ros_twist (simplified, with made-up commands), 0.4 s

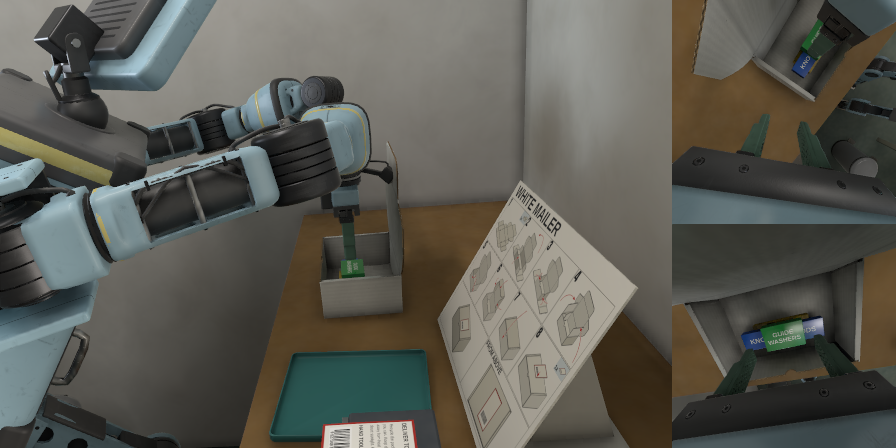R 545 46 96, 0 -1 -100, -27 -96 1, 81. L 576 212 152, 1 -22 -97, -100 -8 1, 40. Base. Camera 271 -930 497, 24 91 -33, 96 -28 -9

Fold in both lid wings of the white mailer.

right_twist: {linear: {x: 0.000, y: 0.000, z: 0.017}, angular: {x: 0.00, y: 0.00, z: 0.00}}
right_gripper: {position: 0.081}
left_twist: {linear: {x: 0.000, y: 0.000, z: 0.002}, angular: {x: 0.00, y: 0.00, z: 0.00}}
left_gripper: {position: 0.039}
cmd_vel: {linear: {x: 0.000, y: 0.000}, angular: {z: 0.000}}
